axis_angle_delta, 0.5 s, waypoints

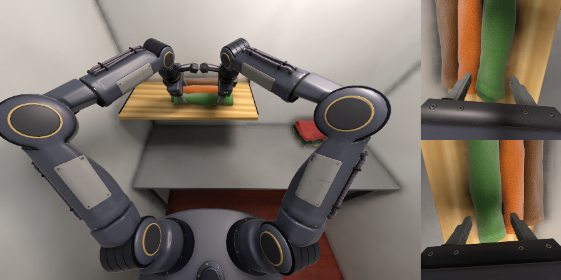R 605 -43 1230, 47 14 -87, 88 -1 47, 72. L 606 120 1231, 47 -14 -87, -88 1 -47, 72. Base. Head 0 52. Camera 49 0 1598, 61 0 -79, 0 -100 0

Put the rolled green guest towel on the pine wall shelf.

right position: -1.2 -0.2 3.5; rotation: -0.77 -0.63 -0.12 0.3
left position: -1.2 0.2 3.5; rotation: -0.91 -0.41 -0.06 0.2
base: 0.0 0.0 0.0
head: 0.2 -0.1
